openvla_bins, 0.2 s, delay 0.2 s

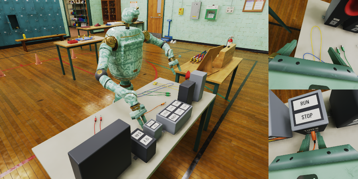R 68 238 1035, 43 90 6, -66 36 -66, 24. L 437 -178 1579, 42 91 6, -66 35 -67, 110. Base. Camera 754, -1 -88 -47

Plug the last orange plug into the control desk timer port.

126 121 127 128 127 128 57 128 128 128 128 128 128 255 128 128 128
